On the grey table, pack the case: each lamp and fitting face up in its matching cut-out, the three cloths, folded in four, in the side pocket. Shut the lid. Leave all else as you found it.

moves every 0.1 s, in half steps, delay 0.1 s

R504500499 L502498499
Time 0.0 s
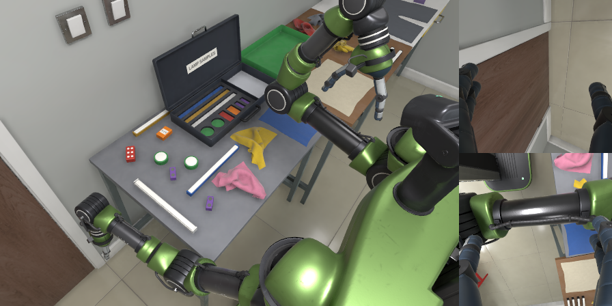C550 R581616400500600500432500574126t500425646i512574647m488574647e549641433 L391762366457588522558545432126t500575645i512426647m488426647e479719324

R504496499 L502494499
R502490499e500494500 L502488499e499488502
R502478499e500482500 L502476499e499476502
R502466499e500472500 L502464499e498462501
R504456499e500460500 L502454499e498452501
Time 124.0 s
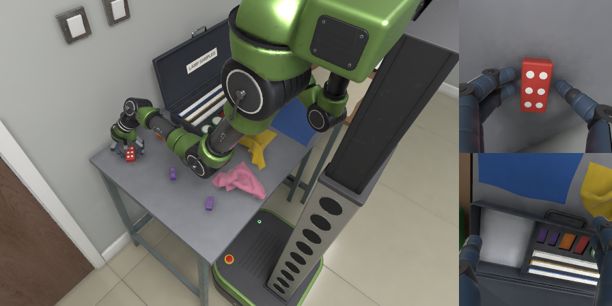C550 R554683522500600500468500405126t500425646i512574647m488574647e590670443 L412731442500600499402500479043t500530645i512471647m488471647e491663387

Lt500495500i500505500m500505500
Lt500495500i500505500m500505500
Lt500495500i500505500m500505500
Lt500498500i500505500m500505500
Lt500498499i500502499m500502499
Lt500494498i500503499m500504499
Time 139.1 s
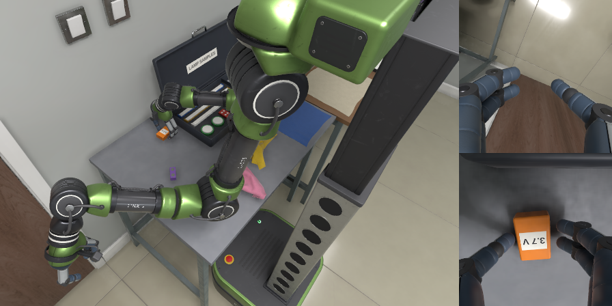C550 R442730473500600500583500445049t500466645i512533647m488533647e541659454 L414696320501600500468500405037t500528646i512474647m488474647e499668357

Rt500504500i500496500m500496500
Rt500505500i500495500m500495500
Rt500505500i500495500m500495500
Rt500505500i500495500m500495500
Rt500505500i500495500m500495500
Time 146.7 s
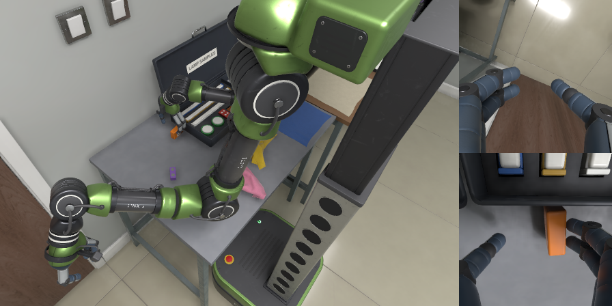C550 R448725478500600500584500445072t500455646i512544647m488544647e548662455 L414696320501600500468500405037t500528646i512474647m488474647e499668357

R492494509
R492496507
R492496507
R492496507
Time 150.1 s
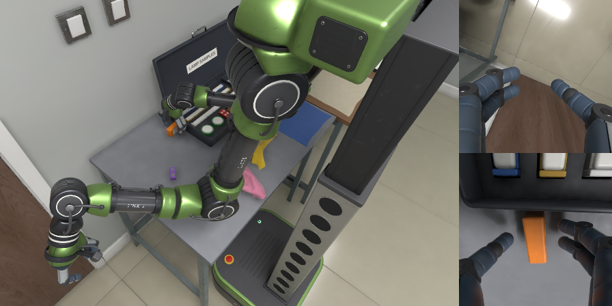C550 R450728477493600505584508446050t500466646i512533647m488533647e554664453 L414696320501600500468500405037t500528646i512474647m488474647e499668357

Rt500505500i500494500m500495500
Rt500505500i500494500m500494500
Rt500505500i500494500m500494500
Rt500505500i500494500m500494500
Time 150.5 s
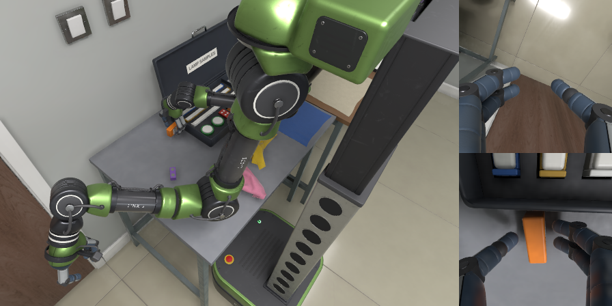C550 R450728477493600505584508446037t500472646i512526647m488527647e554664453 L414696320501600500468500405037t500528646i512474647m488474647e499668357

Rt500505500i500494500m500494500
Rt500505500i500494500m500494500
Rt500505500i500494500m500494500
Rt500505500i500494500m500494500
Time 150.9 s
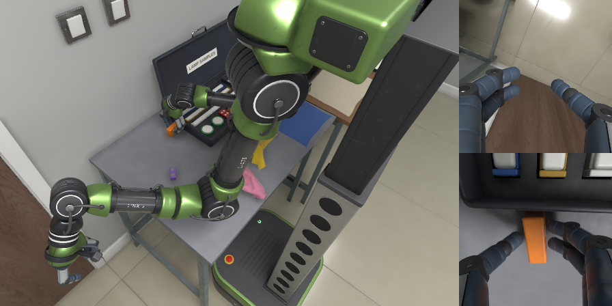C550 R450728477493600505584508446025t500478646i512520647m488520647e554664453 L414696320501600500468500405037t500528646i512474647m488474647e499668357

Rt500505500i500494500m500494500
Rt500505500i500494500m500494500
Rt500504499i500496499m500497499
Rt500511495i500491496m500492496
Rt500518492i500486494m500487494
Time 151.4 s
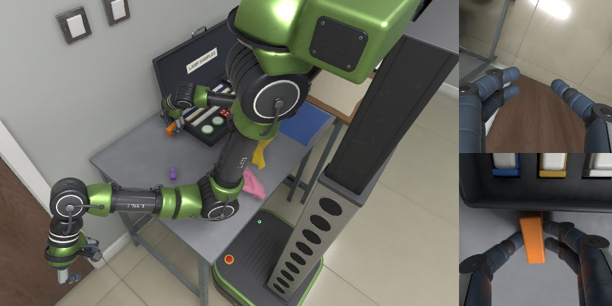C550 R450728477493600505584508446019t500481646i512516648m488517647e554664453 L414696320501600500468500405037t500528646i512474647m488474647e499668357

Rt500519491i500485493m500485494
Ri500484493m500484494
hold
hold
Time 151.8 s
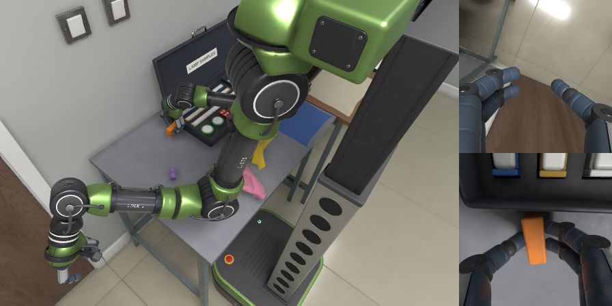C550 R450728477493600505584508446016t500483644i512516647m488516647e554664453 L414696320501600500468500405037t500528646i512474647m488474647e499668357

R503496497
R503496495
R505492490
R508490483
R515490473496498495500
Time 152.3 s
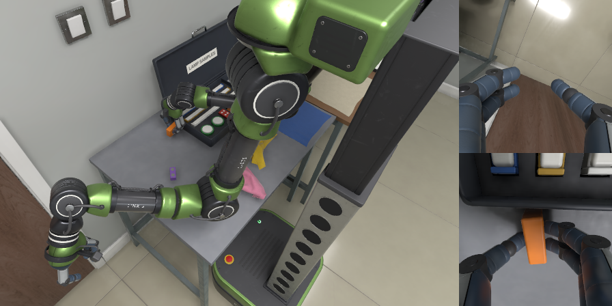C550 R450727476493600505584508446016t500483644i512516647m488516647e554665453 L414696320501600500468500405037t500528646i512474647m488474647e499668357

R521492465493498490500
R526494455489500484500
R531494449489500482500
R532496447488500481500
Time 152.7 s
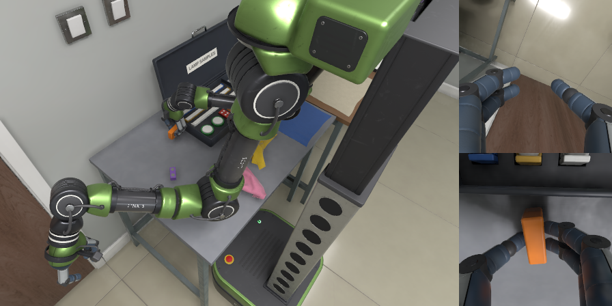C550 R453726470499600500584501446016t500483644i512516647m488516647e555665452 L414696320501600500468500405037t500528646i512474647m488474647e499668357

R533496449488500479500
R532496451486500479500
R527496457486500479500
R521498467486500479500
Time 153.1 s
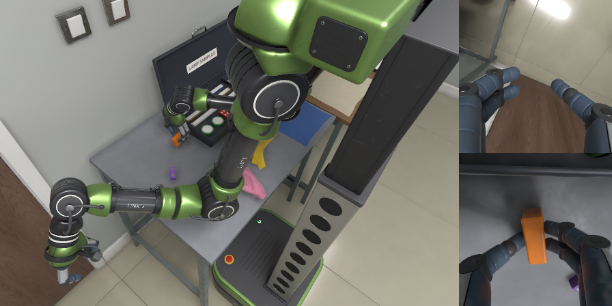C550 R459726461511599493583487446016t500483644i512516647m488516647e553664451 L414696320501600500468500405037t500528646i512474647m488474647e499668357

R515500475486500479500
R511500482486500479500
R511502486486500479500
R511502488488500479500
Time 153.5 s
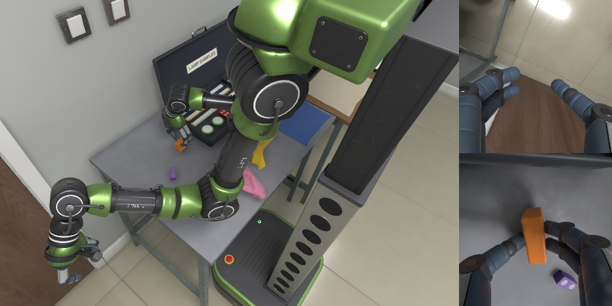C550 R461726456523596485581472448016t500483644i512516647m488516647e548662451 L414696320501600500468500405037t500528646i512474647m488474647e499668357

R509502489488500479500
R509500489488500479500
R509500489486500479500
R509500489486500479500
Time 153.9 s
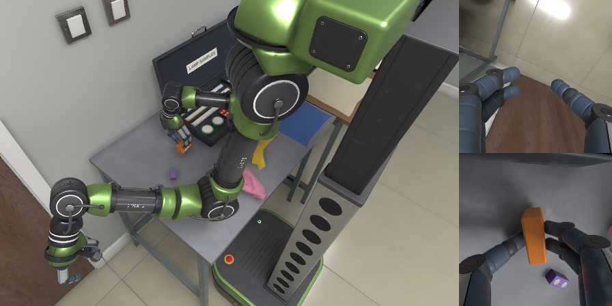C550 R463727454536591477576458451016t500483644i512516647m488516647e542659452 L414696320501600500468500405037t500528646i512474647m488474647e499668357

R509502487486500479500
R509502487488500481500
R507502490489500482500t500517494i500483493
R508502491490500486500
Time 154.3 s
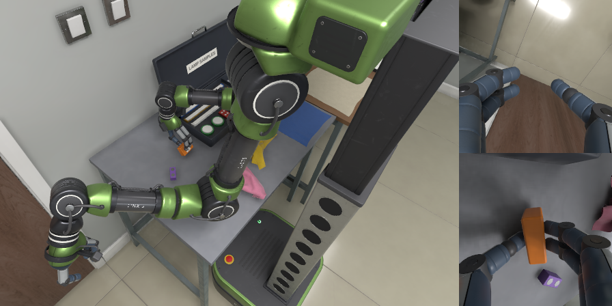C550 R464727451546583470570445455016t500483644i512516647m488516647e535655453 L414696320501600500468500405037t500528646i512474647m488474647e499668357

R507504494493500490500
R505504496
hold
hold
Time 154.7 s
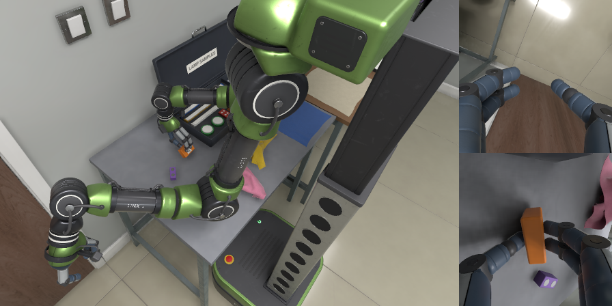C550 R465728450551579467567439457016t500482645i512516647m488516647e532653454 L414696320501600500468500405037t500528646i512474647m488474647e499668357

R502500501
hold
hold
R502500501501500502500t500513495i500487495m500488495
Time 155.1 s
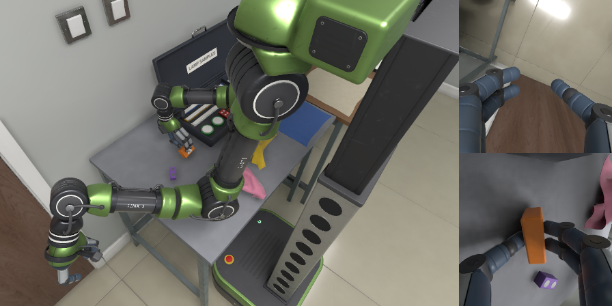C550 R465728450551579467567439457016t500483645i512516647m488516647e532653454 L414696320501600500468500405037t500528646i512474647m488474647e499668357

R502498501504500505500t500504499i500496499m500496499
R501498502507500510500t500499500i500501500m500501500
R501498502508500514500t500498500i500502500m500502500
R499498502509500518500t500497500i500503500m500503500
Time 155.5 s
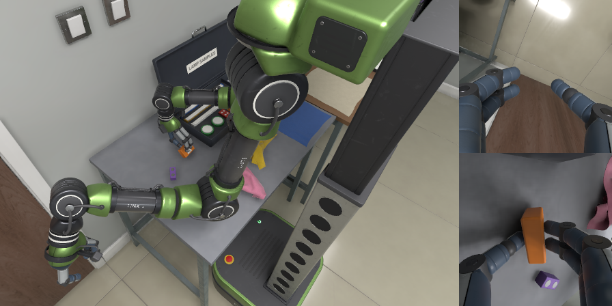C550 R465728451547583470569444455020t500481645i512518647m488518647e535655453 L414696320501600500468500405037t500528646i512474647m488474647e499668357

R499496502511500518500t500496500i500504500m500504500
R498494501512500519500t500487500i500513500m500512500
R500492500512500519500t500481500i500519500m500519500
R501492502512500519500t500482500i500519500m500518500
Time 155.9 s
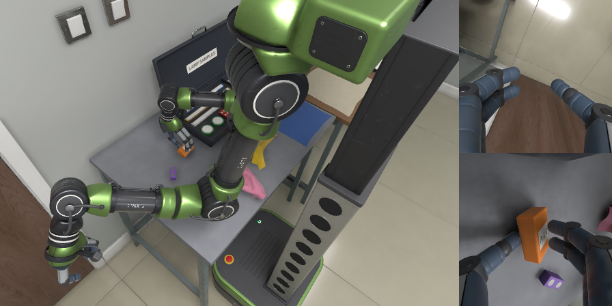C550 R464727451538589476575455452043t500469646i512529647m488529647e542659451 L414696320501600500468500405037t500528646i512474647m488474647e499668357

R501492502512500519500t500488500i500512499
R502494501512500519500t500495500
R501494502512500519500t500499500
R502494501512500519500
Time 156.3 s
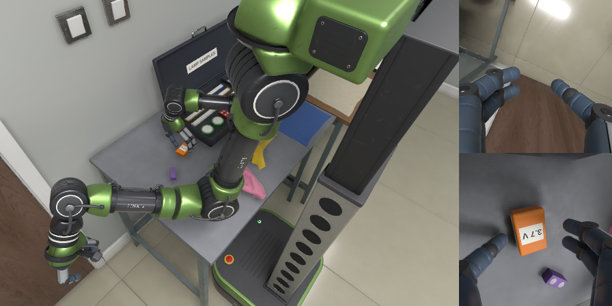C550 R463727451527595482580468449065t500458646i512541646m488540647e549662450 L414696320501600500468500405037t500528646i512474647m488474647e499668357

R504492499512500519500
R506492498514500519500
R508492498512500519500
R508492498512500519500
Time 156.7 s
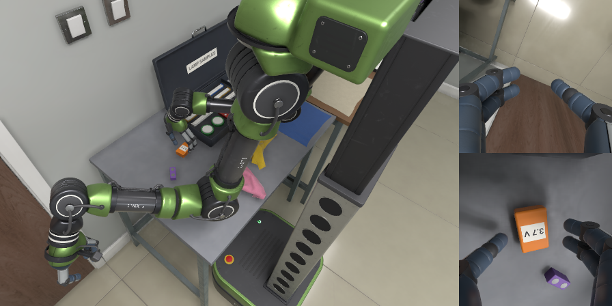C550 R463726451516598490583481447066t500458646i512541646m488540647e556665449 L414696320501600500468500405037t500528646i512474647m488474647e499668357

R508492498512500519500
R508494498512500519500
R508494498511500518500
R506494498508500514500
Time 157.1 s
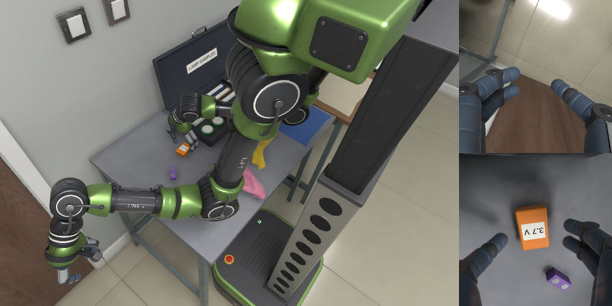C550 R464724451505600497584494446066t500458646i512541646m488540647e563667448 L414696320501600500468500405037t500528646i512474647m488474647e499668357

R505496496507500510500
hold
hold
hold
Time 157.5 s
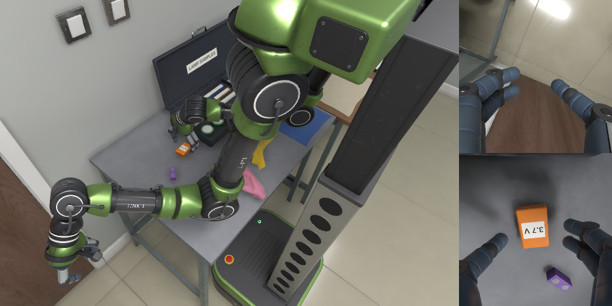C550 R464724451500600500584500446066t500458646i512541646m488540647e565668447 L414696320501600500468500405037t500528646i512474647m488474647e499668357

hold
R502502501t500505500i500495500m500495500
R502504501
R501508504500498500500t500505500i500495500m500495500
R501514504t500505500i500495500m500496500
R501518502499498502500t500505499m500496499
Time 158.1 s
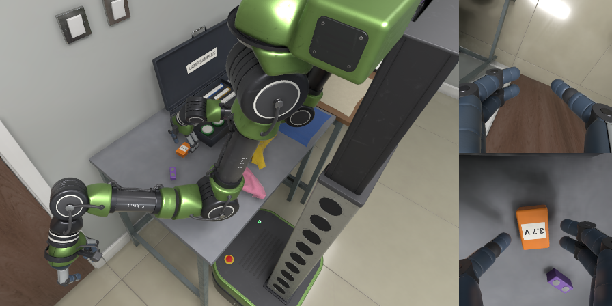C550 R464725451501600500584500447056t500463646i512536646m488536647e565668448 L414696320501600500468500405037t500528646i512474647m488474647e499668357

R501520502t500502500m500498500
R502522501t500506499i500495499m500495499
R502520501t500500501i500499500m500499500
R502514501t500499500m500501500
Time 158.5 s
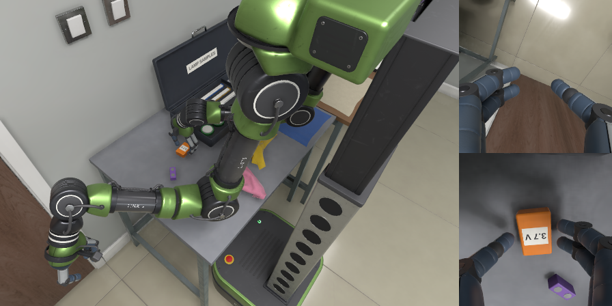C550 R464729451500600499585500447046t500468645i512532646m488532646e565668448 L414696320501600500468500405037t500528646i512474647m488474647e499668357

R502510499m500502500
hold
hold
hold
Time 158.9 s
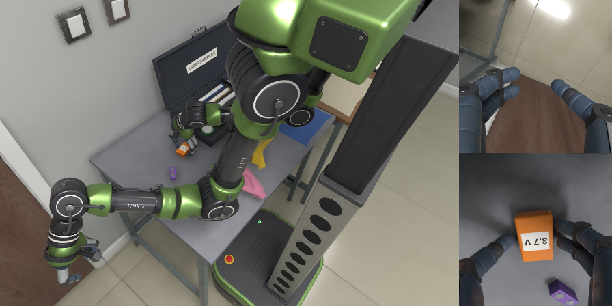C550 R464731451500600500585500447050t500466645i512532646m488533646e565668448 L414696320501600500468500405037t500528646i512474647m488474647e499668357

Rt500504500i500496500m500496500
Rt500505500i500495500m500495500
hold
Rt500505500i500495500m500495500
Rt500505500i500495500m500495500
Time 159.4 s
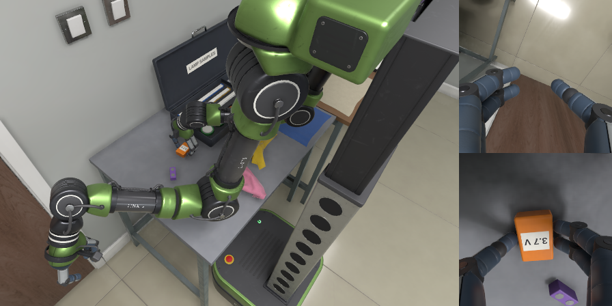C550 R464731451500600500585500447040t500471645i512527646m488528646e565668448 L414696320501600500468500405037t500528646i512474647m488474647e499668357

Rm500495500
Rt500501500i500499500m500499500
Rt500508498i500494499m500495499
Rt500515495i500489497m500489497
Rt500520493i500485495m500485495
Ri500485495
